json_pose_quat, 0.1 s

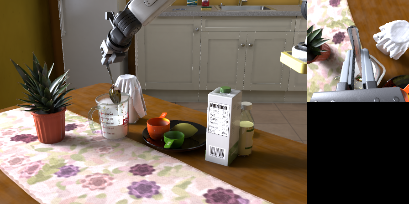R 733 -66 1005, 37 -64 -67, -87 -50 0, 10. Camera 650 1043 1265, -5 -94 -34, -100 6 -1
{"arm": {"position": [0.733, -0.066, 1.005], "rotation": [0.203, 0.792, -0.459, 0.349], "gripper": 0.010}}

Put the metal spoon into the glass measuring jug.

{"arm": {"position": [0.733, -0.066, 0.970], "gripper": 0.000}}
